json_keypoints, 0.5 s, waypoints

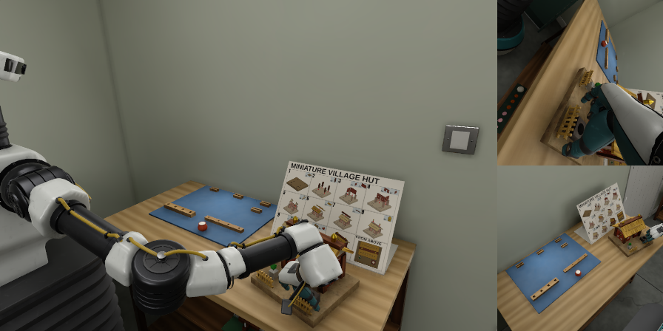R 396 -598 64, 39 -9 -92, 22 98 0, 58, tips 15 -3 124, 15 96 125, 6 43 74, -10 40 66, -21 39 60. Base. Camera -195 -898 665, 75 57 -33, 59 -81 -5
{"arm": {"points": [349.9, -587.0, 174.2, 387.9, -635.7, 64.2, 404.9, -559.6, 64.0], "thumb": [15.2, -3.4, 124.2], "index": [14.5, 95.9, 125.1], "middle": [6.4, 43.3, 73.8], "ring": [-9.7, 40.2, 66.0], "little": [-21.4, 38.8, 59.5]}, "base": [0.0, 0.0, 0.000]}

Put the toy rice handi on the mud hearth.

{"arm": {"points": [384.4, -514.2, 217.2, 410.1, -560.6, 102.7, 430.1, -484.9, 103.3], "thumb": [14.8, -4.0, 124.1], "index": [14.5, 96.5, 125.0], "middle": [6.4, 43.8, 73.3], "ring": [-9.7, 40.2, 66.2], "little": [-21.2, 38.8, 59.6]}, "base": [0.0, 0.1, 0.000]}
